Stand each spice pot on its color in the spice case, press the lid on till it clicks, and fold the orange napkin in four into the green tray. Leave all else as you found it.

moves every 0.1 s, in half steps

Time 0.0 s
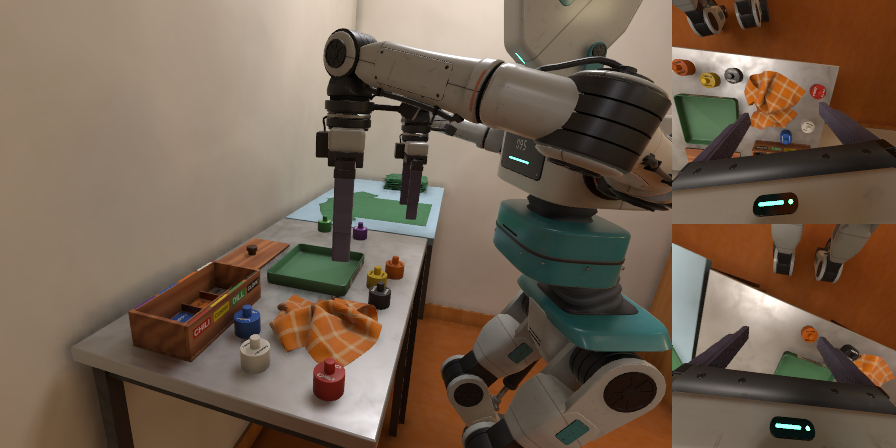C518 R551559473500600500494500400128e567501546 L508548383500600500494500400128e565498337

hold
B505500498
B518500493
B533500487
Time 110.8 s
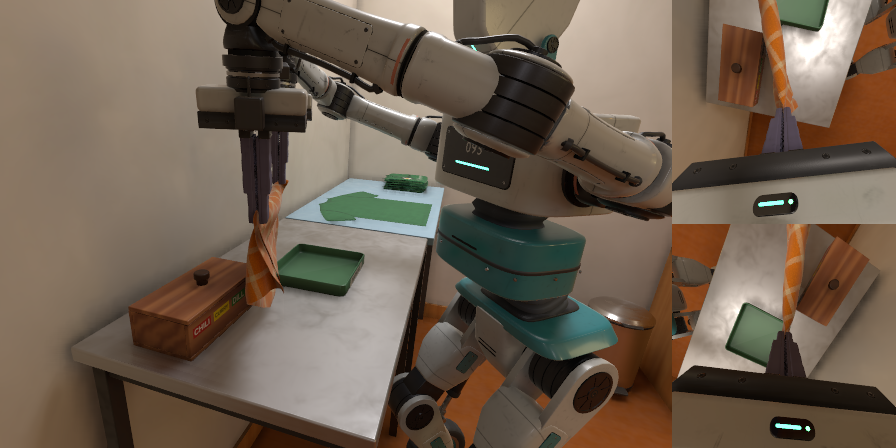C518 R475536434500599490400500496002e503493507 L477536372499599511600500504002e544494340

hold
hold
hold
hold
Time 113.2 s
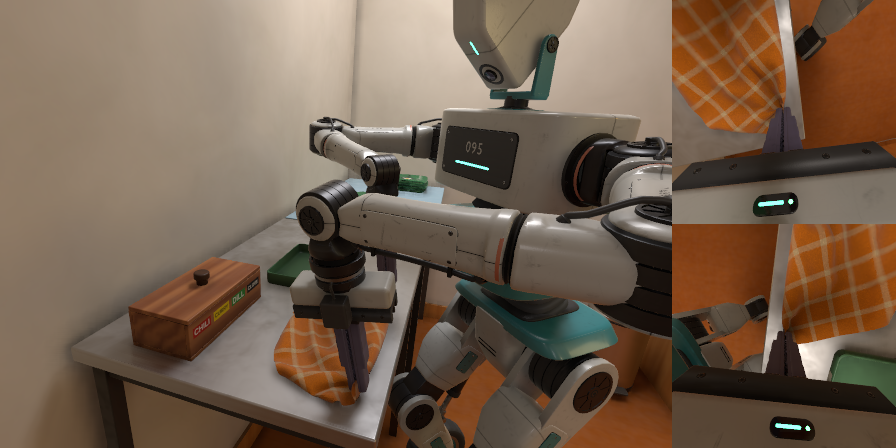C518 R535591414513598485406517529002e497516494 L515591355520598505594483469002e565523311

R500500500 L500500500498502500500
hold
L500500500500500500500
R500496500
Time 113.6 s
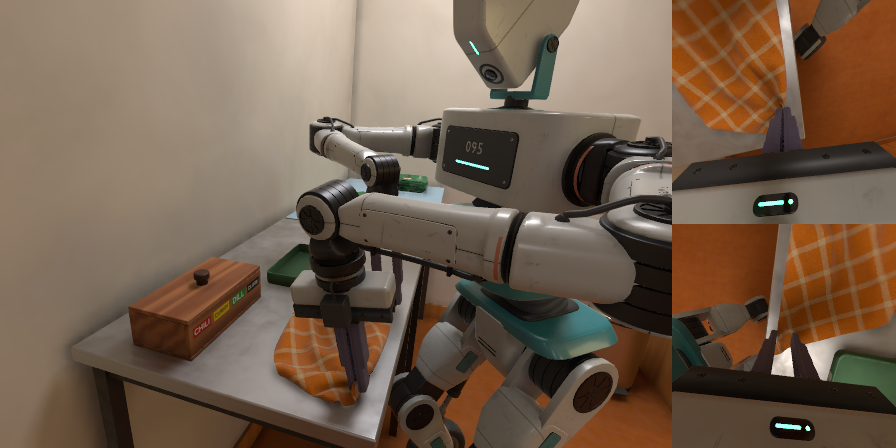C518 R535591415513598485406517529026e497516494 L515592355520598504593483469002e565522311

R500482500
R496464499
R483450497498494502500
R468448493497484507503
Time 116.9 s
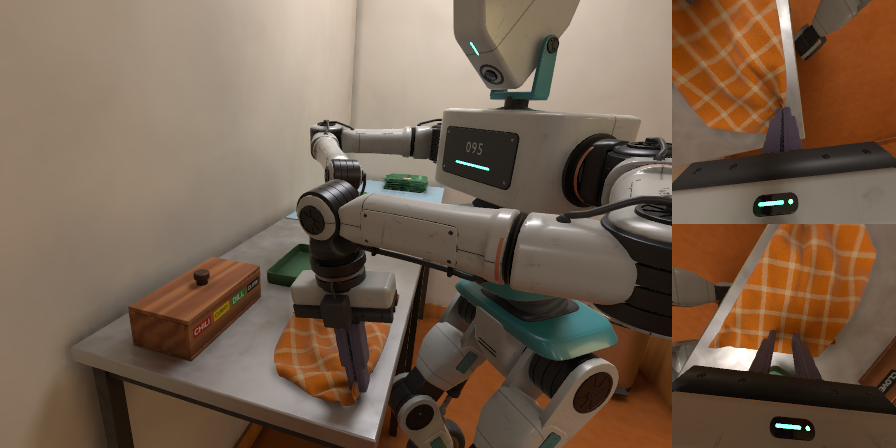C518 R510594410503598480401500485030e497518497 L515592355520598505593483469002e565523311

R500504500500500500497
R500504500500500500497
R500504502500500500497
hold
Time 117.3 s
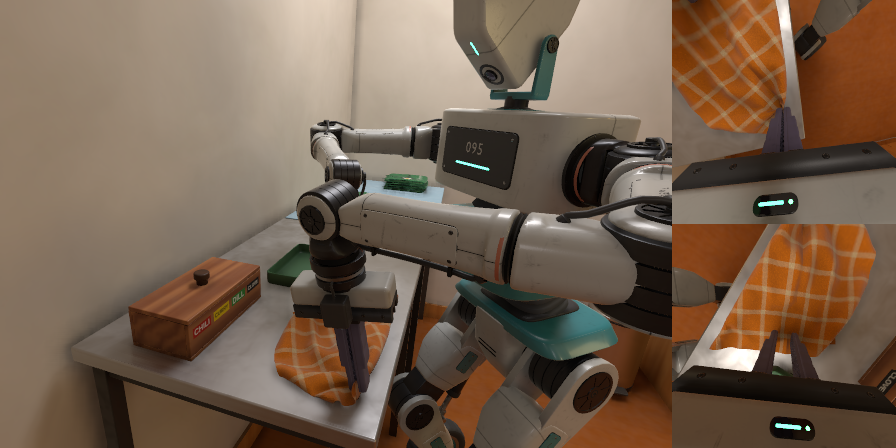C518 R510594410503598479401500485024e497518497 L515592355520598505593483469002e565523311

R500504500500500500497
hold
R500504502500500500497
hold
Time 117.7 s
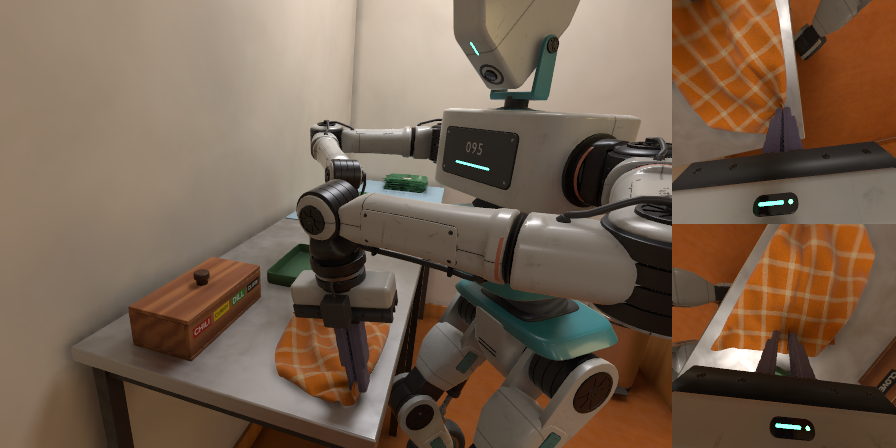C518 R510594410503598479401500485019e498518497 L515592355520598505593483469002e565523311

R500504500500500500497
hold
R500504500502500500497
hold
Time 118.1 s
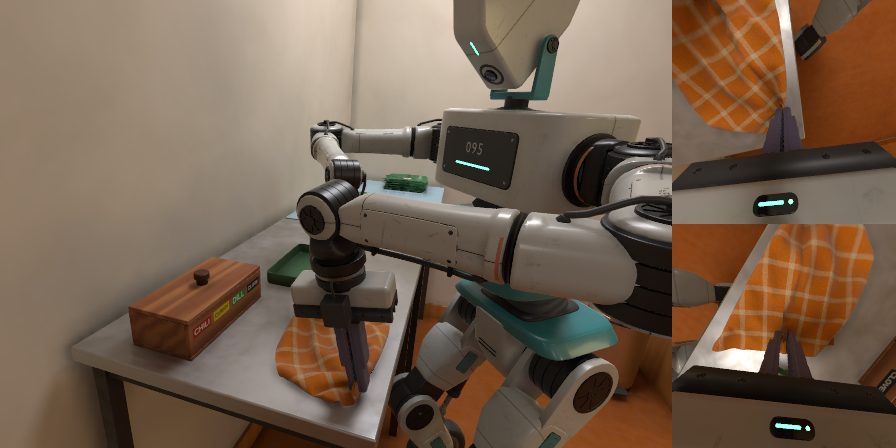C518 R510594409503598480401500485013e497518497 L515591355520598505593483469002e565523311

R500504502500500500497
hold
R500504502500500500497
hold
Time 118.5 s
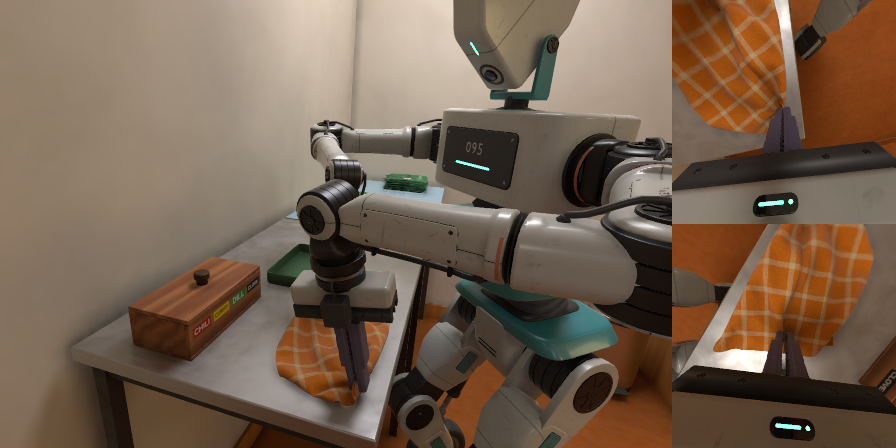C518 R510594410503598479401500486007e498518497 L515591355520598505593483469002e565523311

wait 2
R500500500
R500490500
R500482500
R500478500
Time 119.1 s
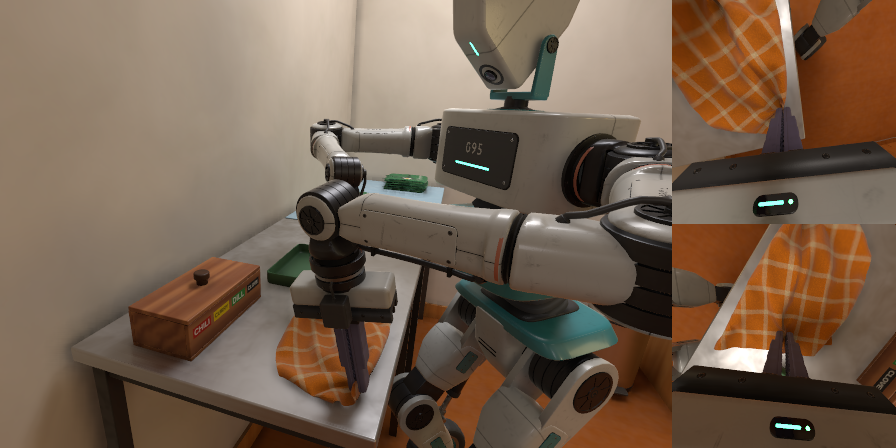C518 R510592410503598480401500486006e497517497 L515592355520598505593483469002e565523311

R500484500
hold
hold
hold
hold
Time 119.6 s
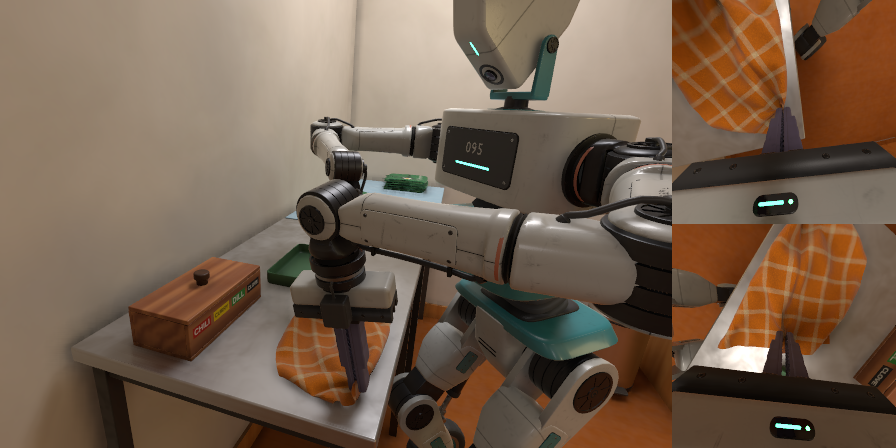C518 R510590410503598480401500486006e497516497 L515592355520598505593483469002e565523311

R500478500 L500478500
R500452500 L500452500
R500426500 L500426500e500462498
R502408500 L500408500
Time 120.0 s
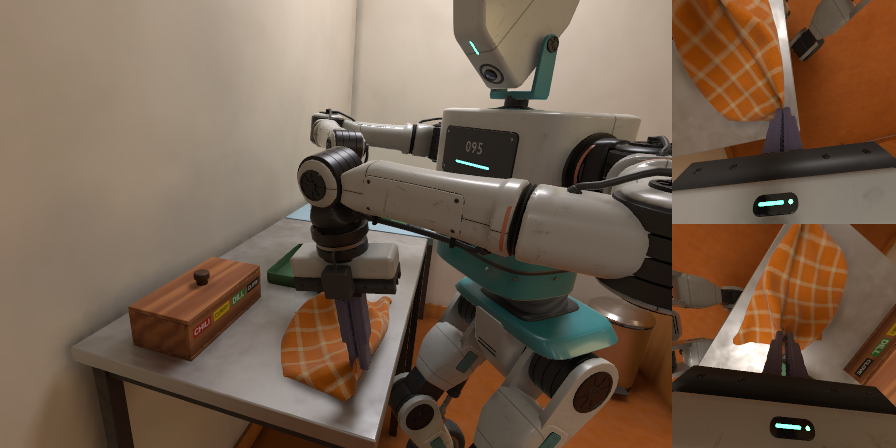C518 R510578410503598479401500486006e498512498 L515579355519598505594483469002e565518310

R510400498502506500500 L502398498500500502500
R522402497504512497500 L503400495501500504500e508440499
R539412490506520497500 L502410489503500506500e517438495
R554428485508526499500e512438458 L504426487503500508500e527454490
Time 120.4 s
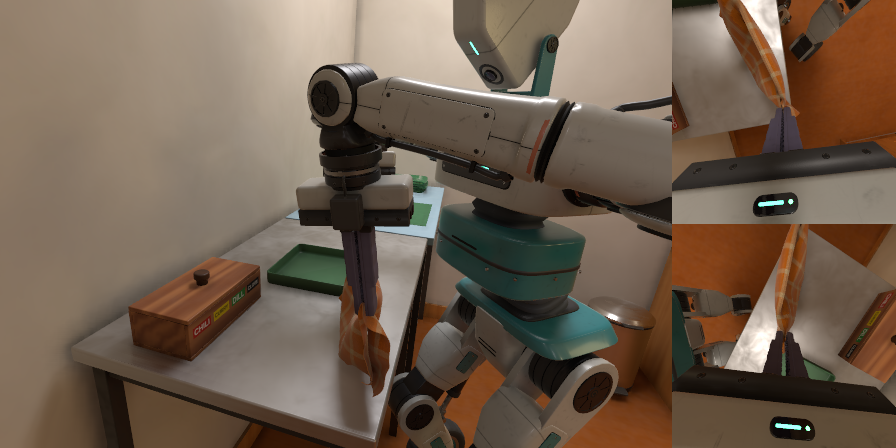C518 R517557408501598482400501498006e499500495 L516558353515599506594488469002e567506310

R562454484508532499500e513442451 L506452485504500512500e534470486
R565476486508534499500 L506472485504500512500e536482482
R567490485508534499500 L506486485506500511500e537496480
R562500484508532499500 L508498485504498512500
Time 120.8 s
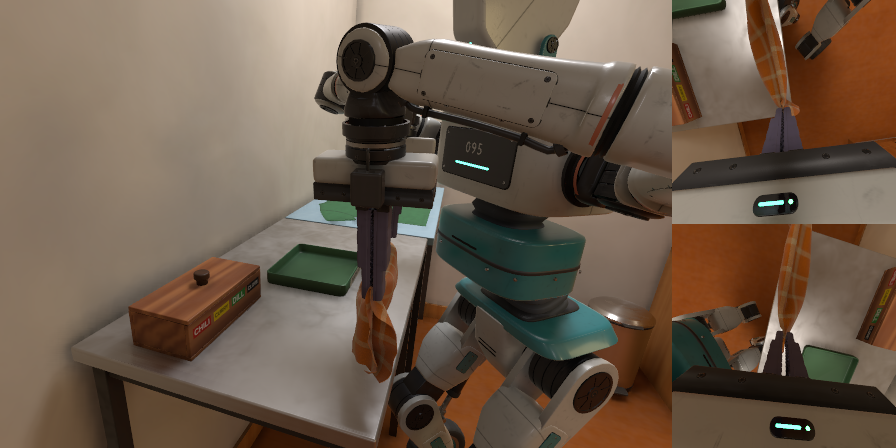C518 R531552405498599488403500523006e502489483 L517552350506599509595497469002e575501306

R541528489506522499500 L502526489503498508500
R510556498502510500500 L490554500
R465558512500504500497 L459558512
R431546523 L431548523
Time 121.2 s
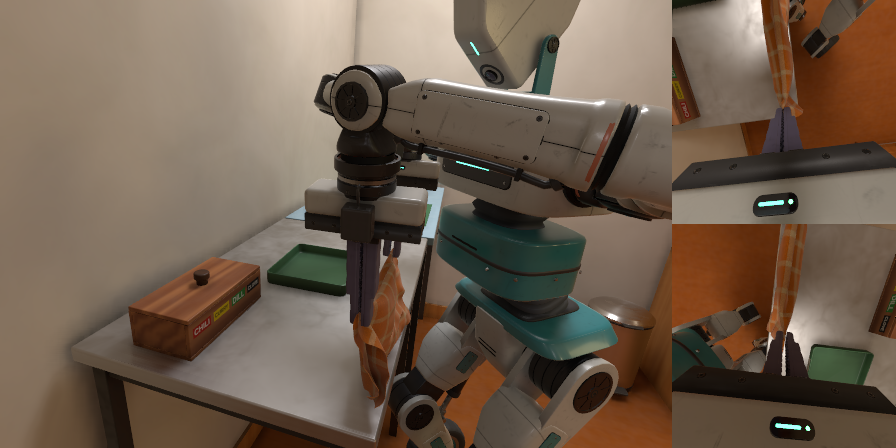C518 R529562405496599491405499531006e502491479 L512562351504599510595499469002e575505305

R421544527 L421544527498500502500
R425548524 L425546524
R432552521 L432552521
R438556520 L436558520
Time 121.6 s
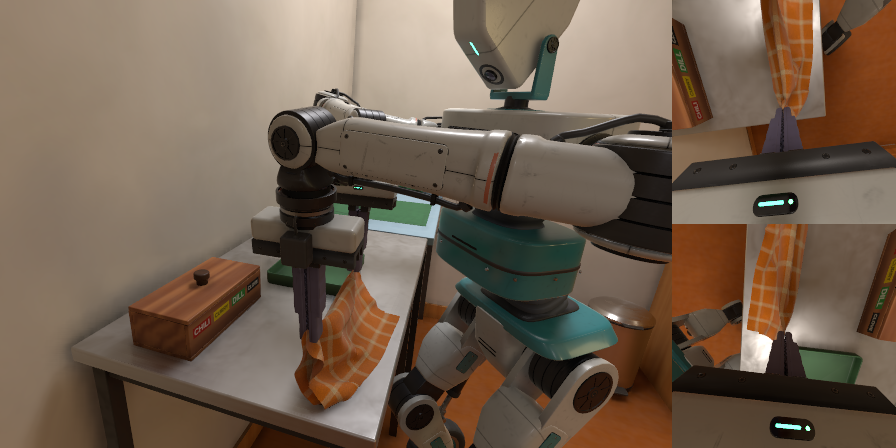C518 R513574411497600491405500531002e499499489 L496573356504599510595499469002e561509314

R438558520 L436560520
R440558520 L438558518
R440558520 L440558518
R442556519 L442558517
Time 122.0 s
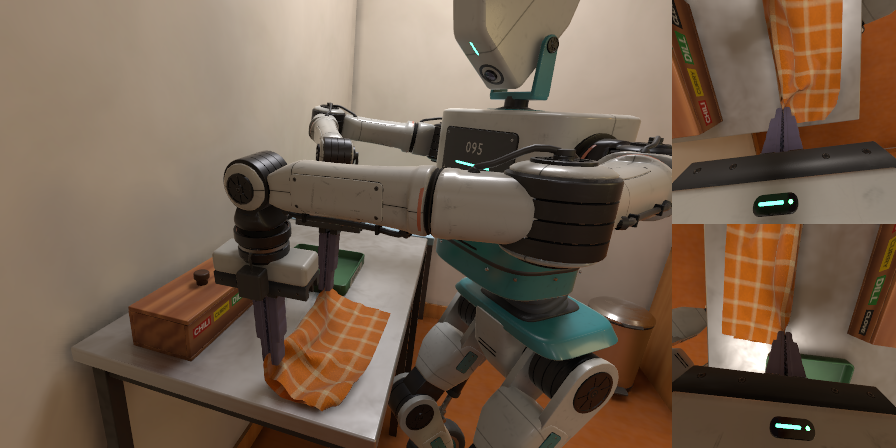C518 R500587415497600491405500531002e498508495 L482586360504599510595499469002e551516324

R452546516 L452548516
R465532512 L463534512
R483518507 L481518505
hold
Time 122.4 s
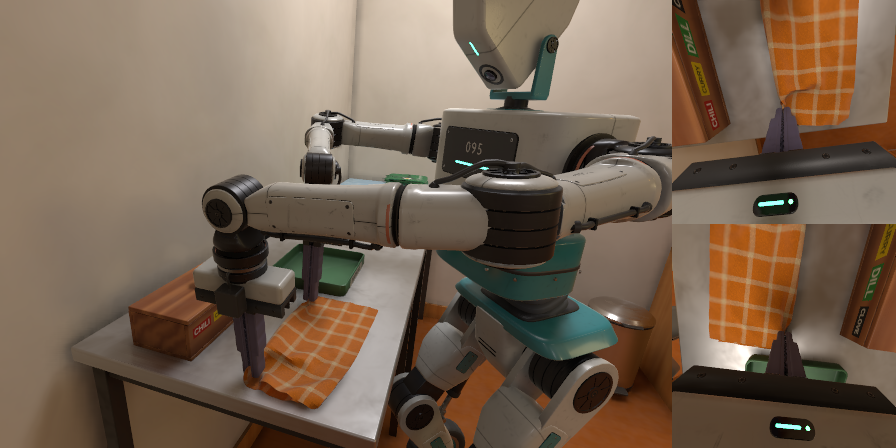C518 R494593417497599490405500531002e498512498 L476593362503599510595500469002e545520332

hold
hold
hold
R485500504e501494504 L485500504
R471500509e501494508 L469500509
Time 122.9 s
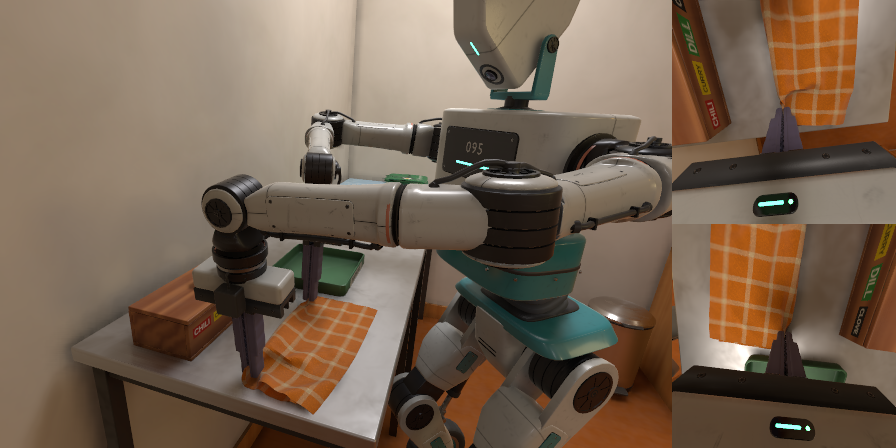C518 R492593418496599490405500531002e498512498 L475593362503599510595500469002e544520333

R464500514 L462500514
R462500514 L459500512
R464500514 L461500510
R469500511 L467502509
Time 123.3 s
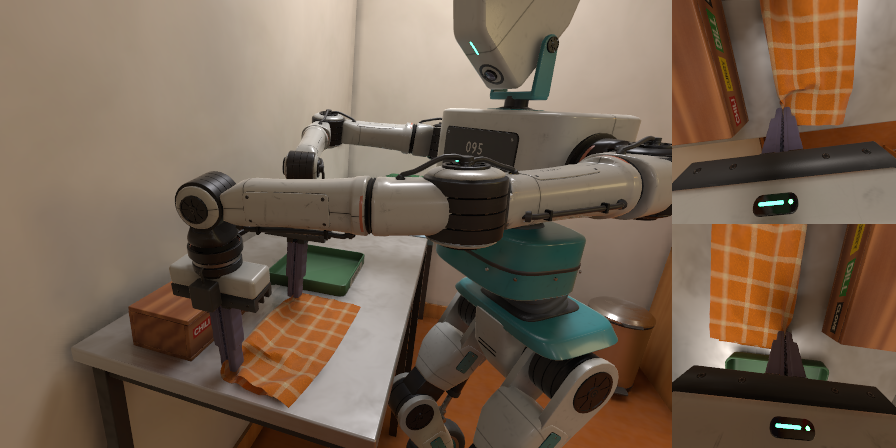C518 R484593421497599490405500531002e498512500 L466593365504599510595500469002e538520346

R481500507 L481502505
hold
hold
hold
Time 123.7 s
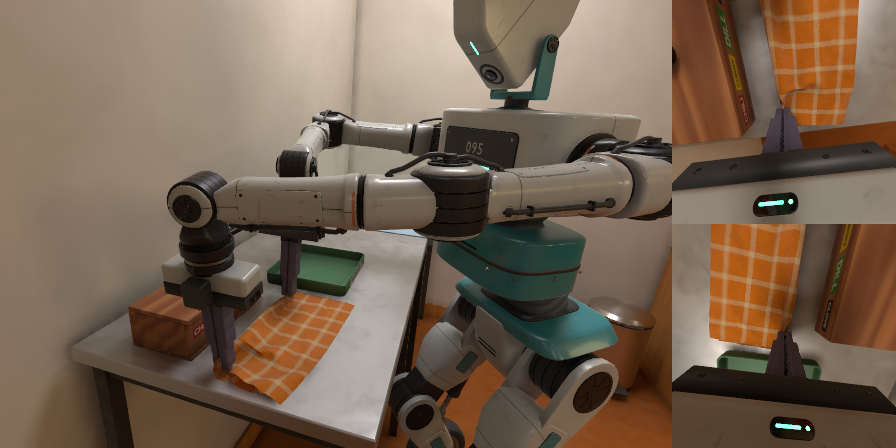C518 R482593421497599490405500531002e498512501 L464593366503599510595500469002e536521351

hold
R504480499 L504480499
R508456497 L508456497
R511430494 L512430496
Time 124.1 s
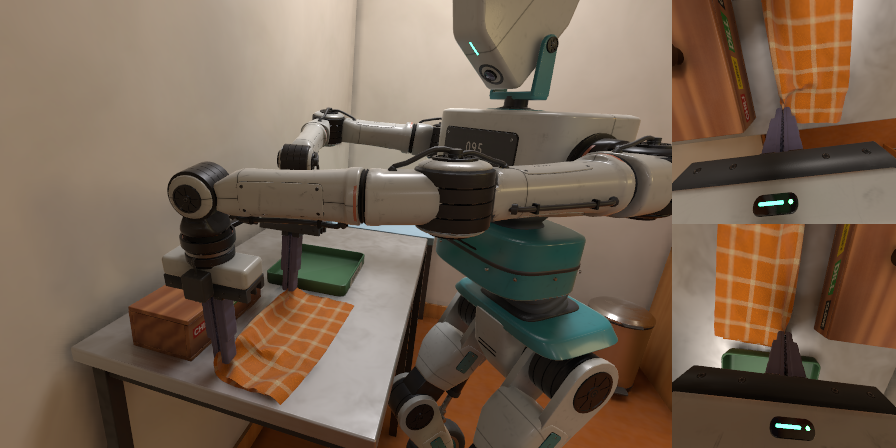C518 R483588421496599490405500531002e498510501 L465588366503600509595500469002e537518348

R515414496 L515414496
R519406493 L519404495
R525406492 L525404494
R541412488e509452491 L541412488
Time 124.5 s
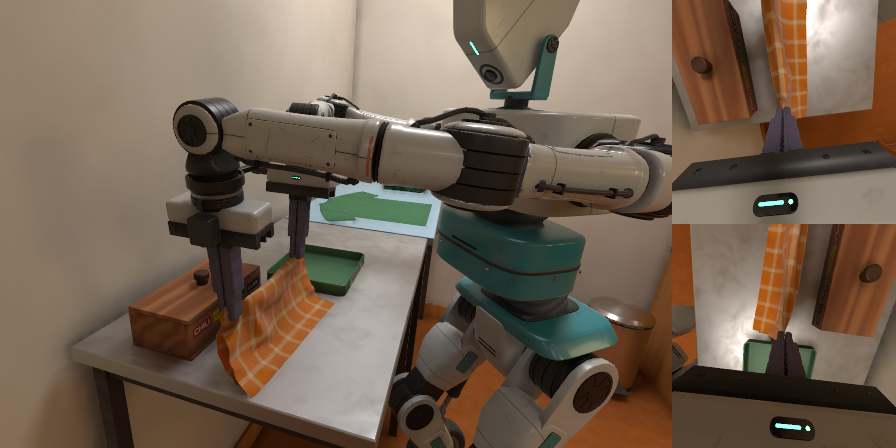C518 R487568420496599490405499531002e500501501 L469568364503600509595500470002e540508342

R558424481e510452484 L558424483
R575444474e508460474 L575444476
R586464470 L589462472
R590476469 L594476469
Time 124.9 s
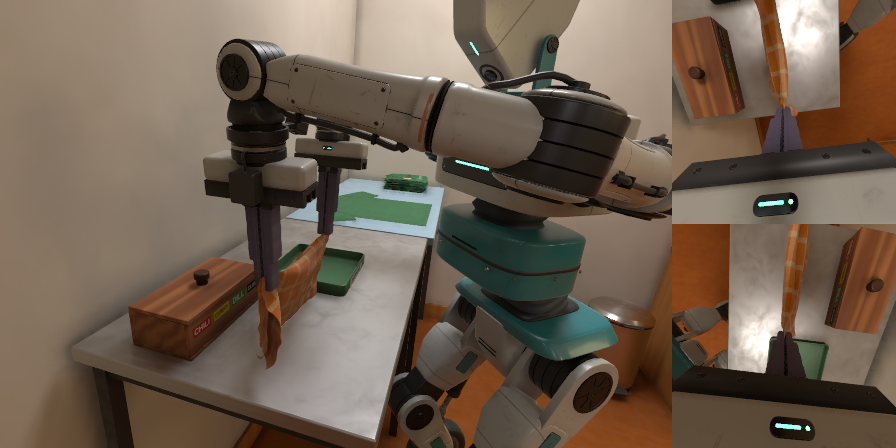C518 R503555414496599490405499531002e501491496 L485555359502600509595501470002e552502325

R595482471 L594482469
R593484471 L593484471
R587484472 L589484472
R567486477 L570488479
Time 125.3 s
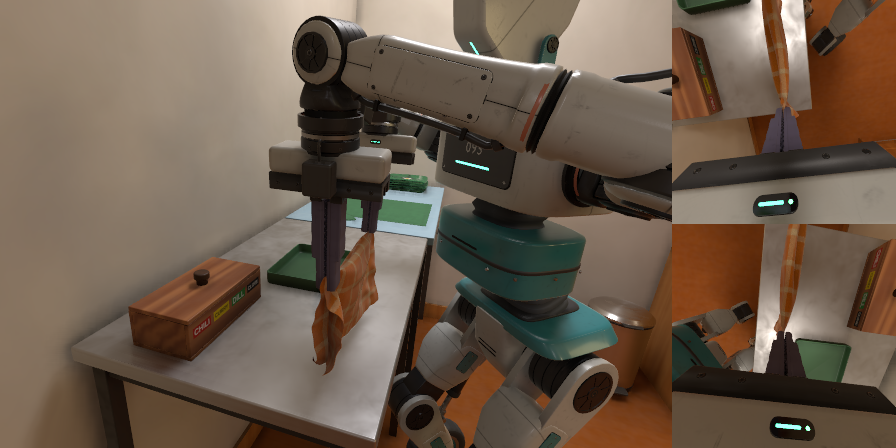C518 R523551408496599490405499531002e503486486 L505551353502600509595501470002e567502311

R546492485 L546494487
R521498493 L523498492
R506500499
hold
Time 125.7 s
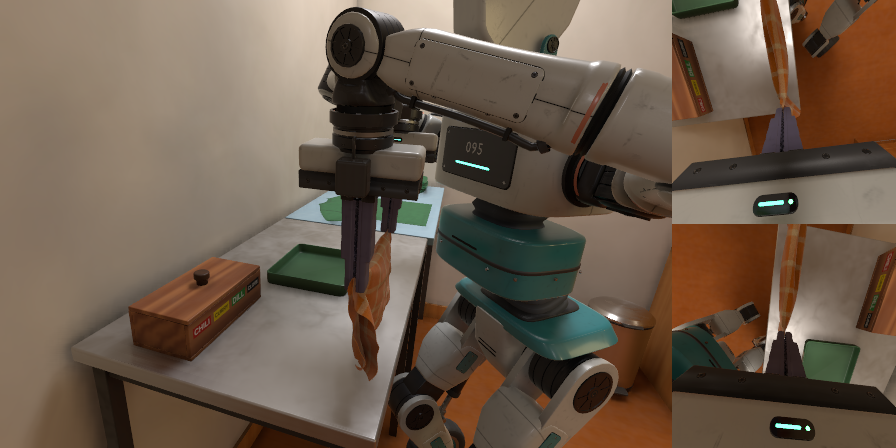C518 R529550406496599491405499531002e504484483 L511550350503599510595500470002e572503307

R500500500
R500500500500500498500
hold
hold
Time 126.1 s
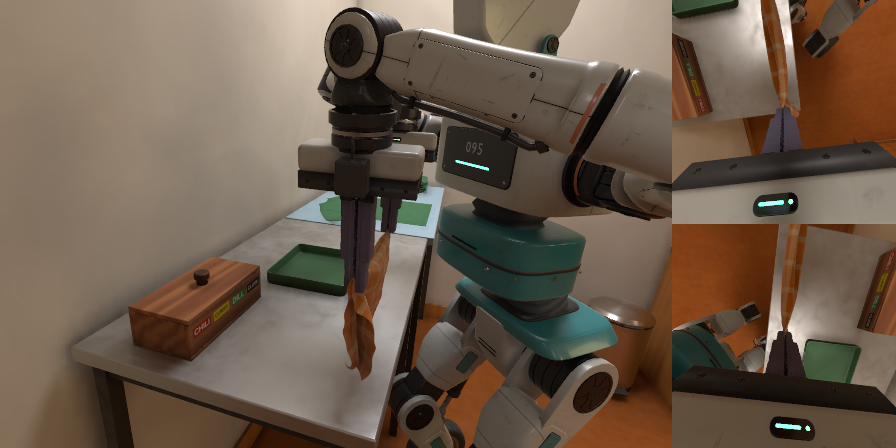C518 R529550406497599490405500531002e504484483 L511550351503599510595500470002e572503307

hold
hold
hold
hold
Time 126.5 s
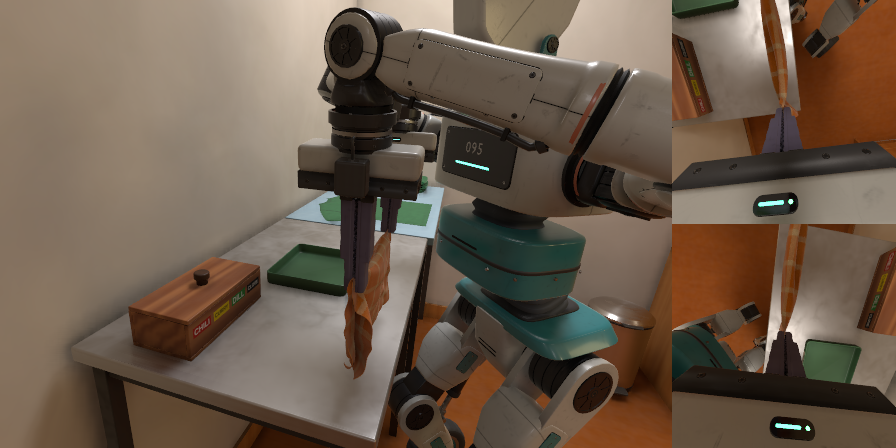C518 R529550406497599490405500531002e504484483 L511550351503599510595500470002e572503307

hold
hold
hold
hold
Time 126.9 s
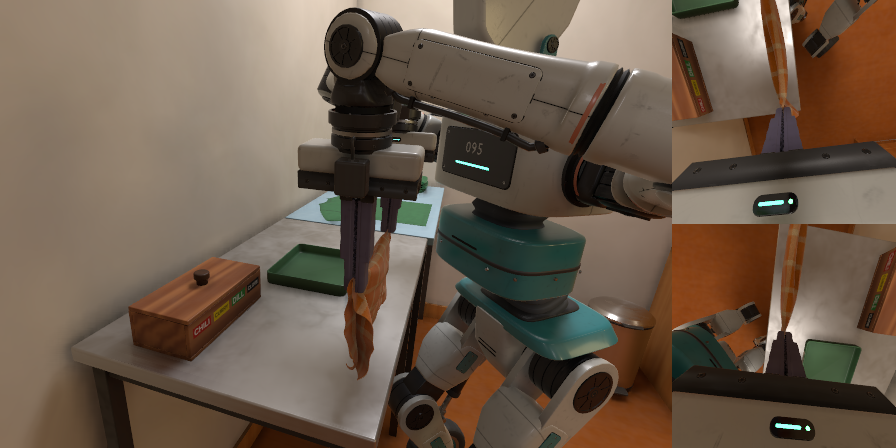C518 R529550406497599490405500531002e504484483 L511550351503599510595500470002e572503307

hold
hold
hold
hold
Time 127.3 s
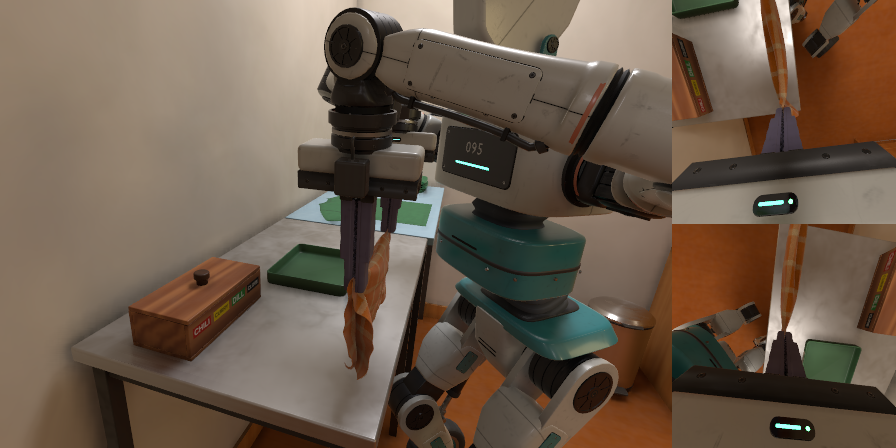C518 R529550406497599490405500531002e504484483 L511550351503599510595500470002e572503307

hold
hold
R436488520 L434488521
R386478536e492514566 L386478536
R441486522 L443486523
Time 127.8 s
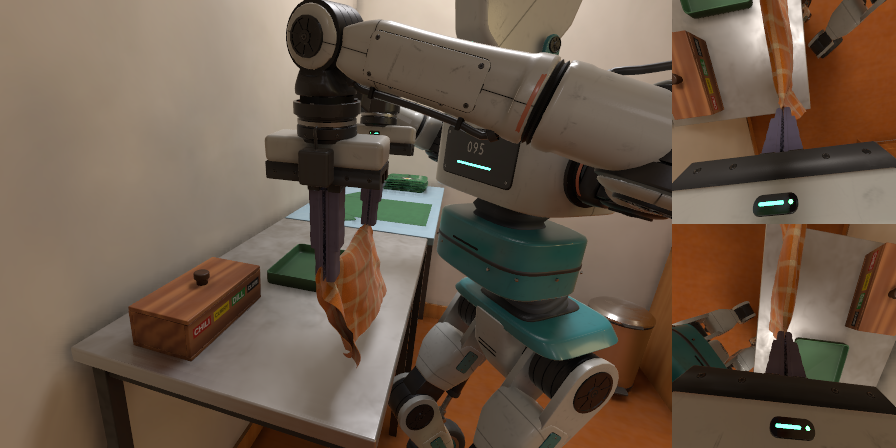C518 R516547410497599490405500531002e503486490 L499547355504599510595499469002e561500316

R533498491 L531498491
R580508471 L576508470e563506450
R563516478 L561516478
R475504508 L475504510
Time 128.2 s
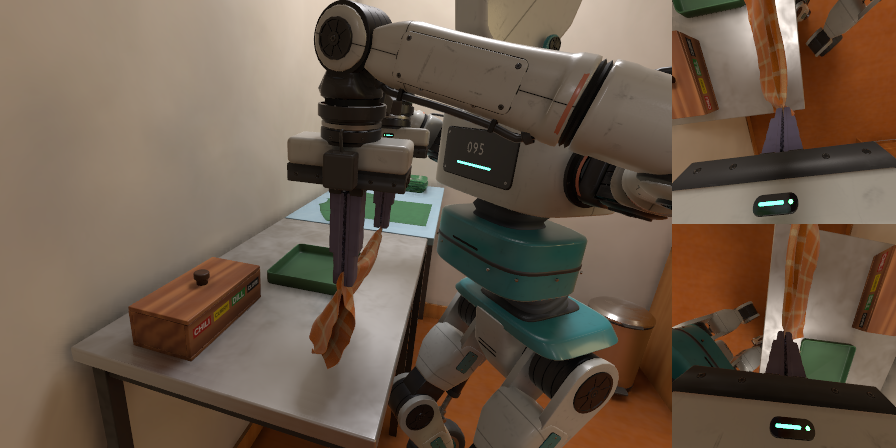C518 R527549407497600491405500531002e504484484 L509549351502600510595501470002e570501309

R406486531 L406486531
R447488521 L449488520
R531498491 L531498491
R578508471 L574508470
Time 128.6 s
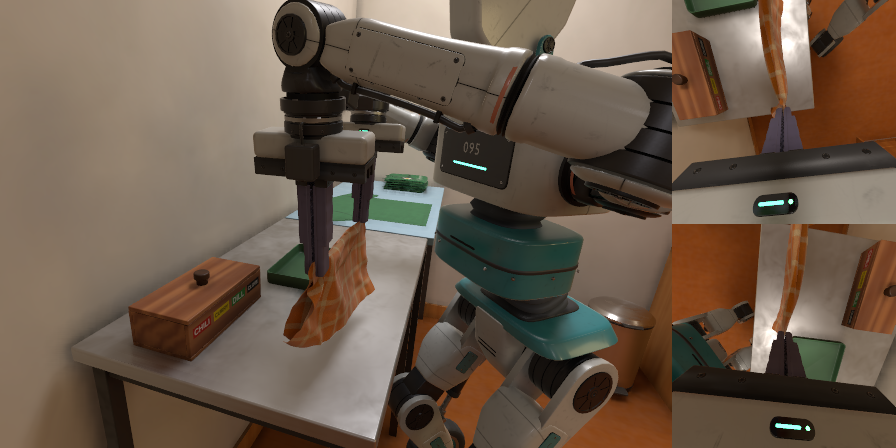C518 R519547410498599490405501531002e503486489 L501547354503600509595500470002e564500314

R573518474 L573518474
R539516488 L541516489
R514506498
hold
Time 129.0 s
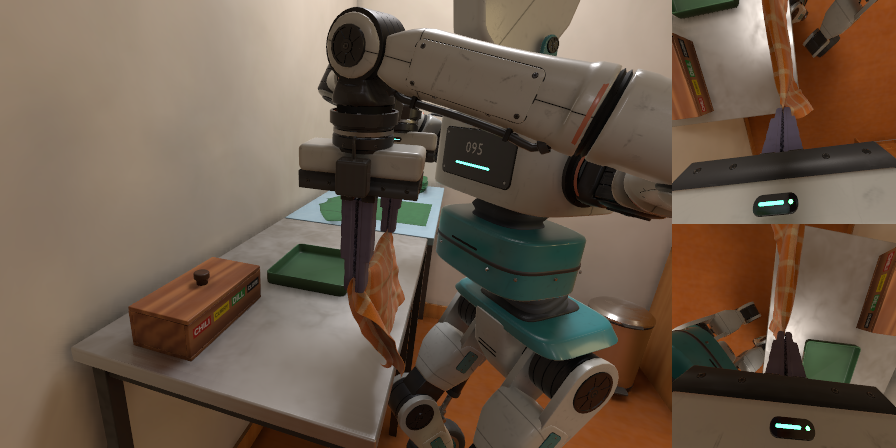C518 R529550406497599490405500531002e504484483 L511550351503599510595500470002e572503307

R500500500
hold
hold
hold
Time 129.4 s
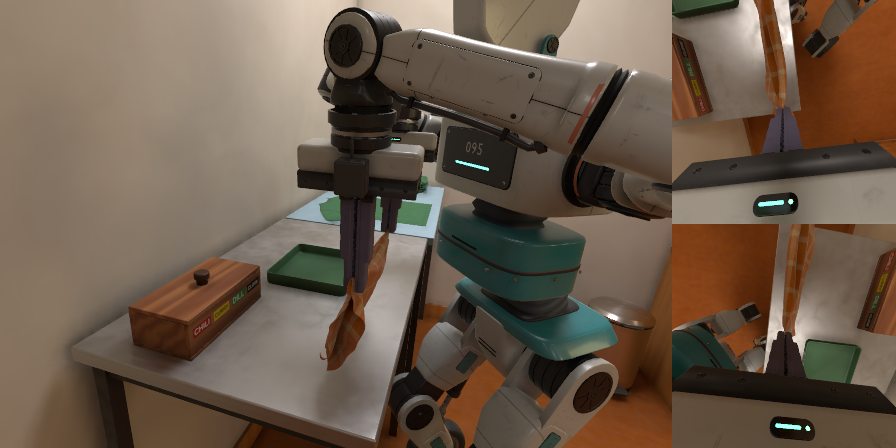C518 R529550406497599490405500531002e504484483 L511550351503599510595500470002e572503308

hold
hold
hold
hold
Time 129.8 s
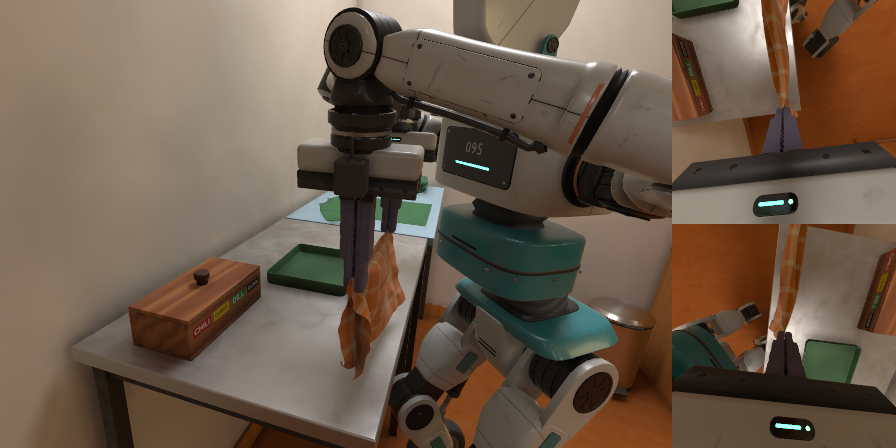C518 R529550406497599490405500531002e504484483 L511550351503599510595500470002e572503308

hold
hold
hold
hold
